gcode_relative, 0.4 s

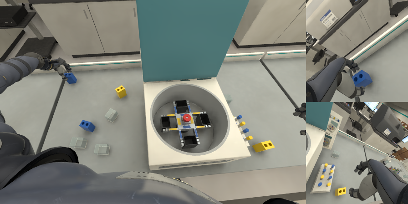R 378 -422 276, -1 0 -100, 99 -16 -1, 50, tips 15 14 124, 24 79 125, 6 79 125, -10 40 66, -21 39 60. L 564 652 71, 0 0 -100, -95 -31 0, 52, tips 15 -13 125, 23 -80 126, 6 -80 126, -10 -40 66, -21 -39 60. Base. Camera 117 15 666, 51 11 -85, 21 -98 0

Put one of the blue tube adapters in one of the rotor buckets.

T1 G91 G1 X0.0 Y0.0 Z0.0 A0.0 B0.0 C0.0 S50.4
T2 G91 G1 X0.1 Y0.6 Z-2.3 A0.1 B-0.5 C0.0 S14.3
T2 M100 (thumb) 0.0 -13.3 0.1
T2 M100 (index) 0.1 15.4 -0.4
T2 M100 (middle) 0.0 15.8 -0.3
